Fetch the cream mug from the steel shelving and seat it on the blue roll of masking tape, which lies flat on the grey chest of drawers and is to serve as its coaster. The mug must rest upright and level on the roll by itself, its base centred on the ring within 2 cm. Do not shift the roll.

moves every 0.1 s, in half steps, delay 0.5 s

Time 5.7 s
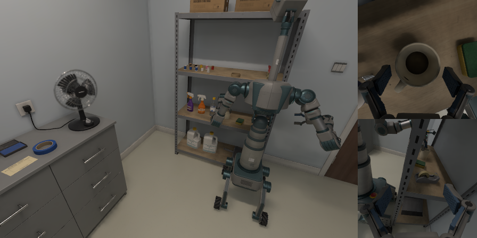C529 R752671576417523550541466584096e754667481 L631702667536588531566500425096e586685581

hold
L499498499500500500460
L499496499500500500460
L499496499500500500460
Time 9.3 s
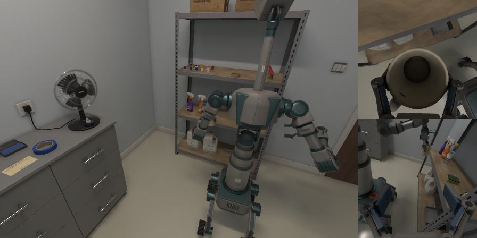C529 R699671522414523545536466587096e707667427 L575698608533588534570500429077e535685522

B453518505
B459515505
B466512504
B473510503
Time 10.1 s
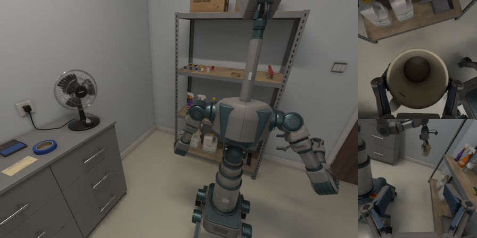C529 R668670487412523542533465588096e680667393 L541698569532588535573500432077e504685482

B495509516
B490517528
B485525539
L489498497500500497500 B481531549
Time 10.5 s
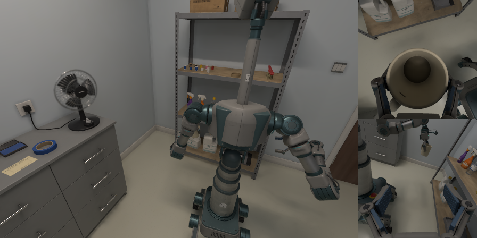C529 R664670482412523542533465588096e676667388 L536698563532588535573500432077e500685476

B477536559
L496498499 B474539566
B471542571
B469544576
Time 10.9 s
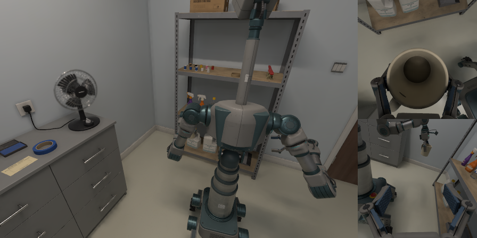C529 R654671486409523535526466590096e672667394 L520698558528588537578501438077e489685467

B468545578
B468546578
B469546577
B470543573
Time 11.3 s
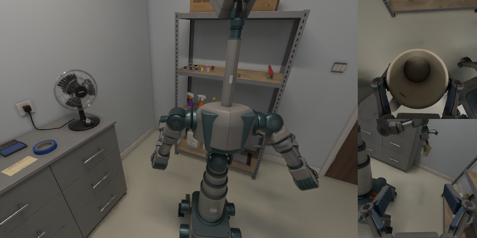C529 R622671494404523516508466594096e659667406 L477698538522588542589500454077e465685443

B472540568
B476537561
B480532552
B483525543
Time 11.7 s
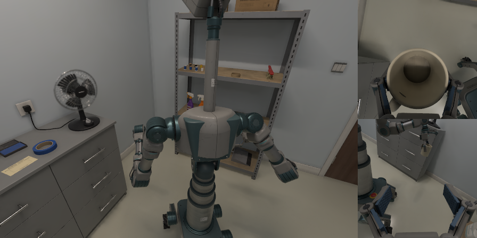C529 R589671494403523496488466593096e645667415 L438698508513588546596500473077e449685417

B487519533
B492513521
B497506509
hold
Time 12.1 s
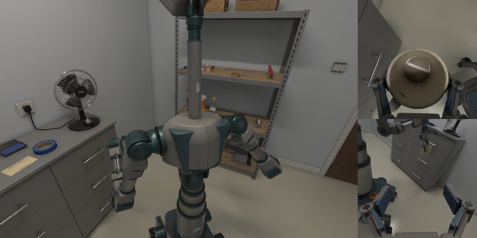C529 R557670488405523477470466589096e628667422 L407698471504588548600500493077e435685384

hold
hold
hold
hold
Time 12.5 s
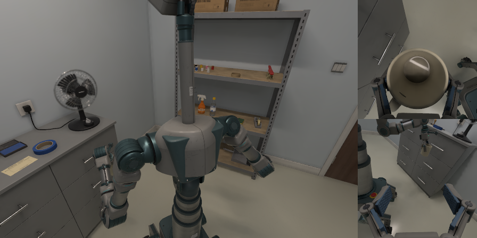C529 R544670483408523469462466586096e618667424 L396698454500588548600500502077e431685366

hold
hold
hold
L502498476
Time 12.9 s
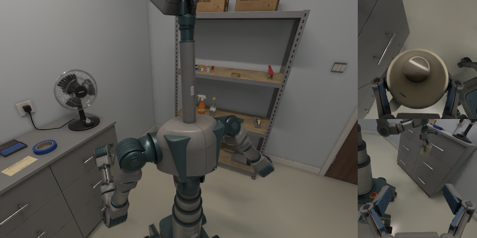C529 R545671484408523469463466586096e618667424 L397698455499588547600500502077e431685366

L506502452
L508506431
L507506415
L506506403
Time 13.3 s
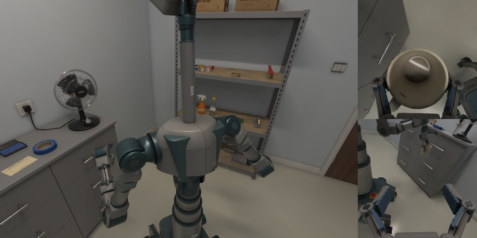C529 R545671484408523469463466586096e618667424 L396698454499588547600500502077e431685366

L505502395e535480410
L500498394e535474410
L495492394499498499500e534470417
L488484395
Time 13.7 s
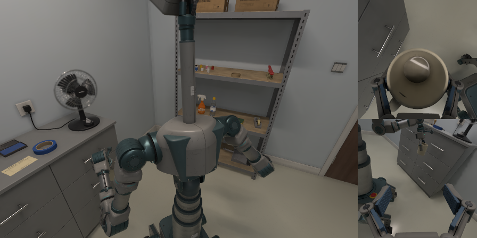C529 R545671484408523469463466586096e618667424 L398700441499588548600500502077e436685353

L480476399
L470466406500500500500
L460454413
L452442427
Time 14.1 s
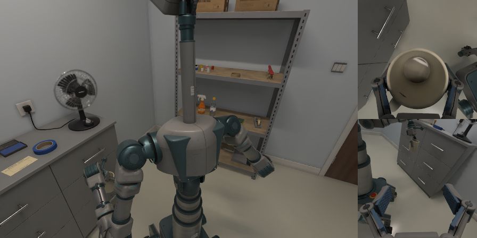C529 R545671484408523469463466586096e618667424 L398700418499588548600500502077e445680334

L444432443
L438422462
L435416482e411458483
L435414499500498500500e398442481
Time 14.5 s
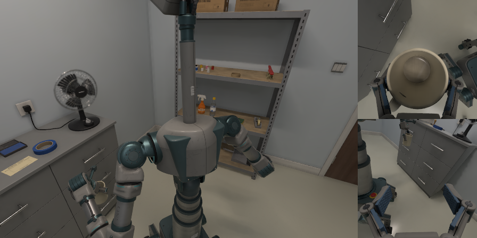C529 R545671484408523469463466586096e618667424 L392693398499588548600500503077e448672321

L436414512e400446497
L439414523e401440504
L440414533500498503500e402428505
L446418542e409432518
